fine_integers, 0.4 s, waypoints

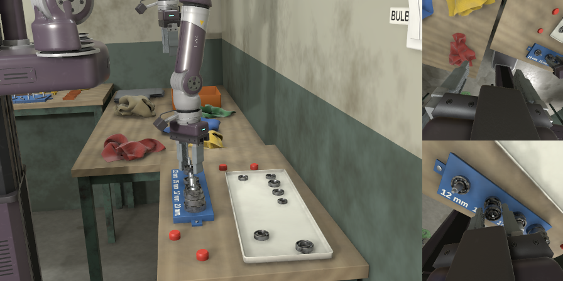R 331 -96 63, 0 0 -100, 58 -81 0, 39. L 361 250 332, 0 0 -100, 0 -100 0, 94. Base. Camera 82 -1241 473, 25 93 -28, 96 -27 -4
33121,-9630,6254,-29907,-9617,80,3887,36133,24982,33226,-31376,2,-54,9400,0,0,0

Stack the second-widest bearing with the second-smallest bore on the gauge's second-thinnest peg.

33143,-9645,7495,-29902,-9608,30,3890,36098,24974,33264,-31368,2,-76,9400,3,5,1
